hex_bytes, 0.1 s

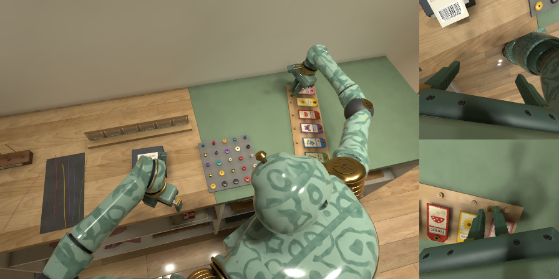R 417 919 807, -16 98 -7, -39 0 92, 17. L -131 780 240, 0 100 0, 92 0 -39, 110. Base. Camera 964, 2 86 51, 100 -2 0

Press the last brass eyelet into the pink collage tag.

80180781D800800800D86800800800800800800000800800800
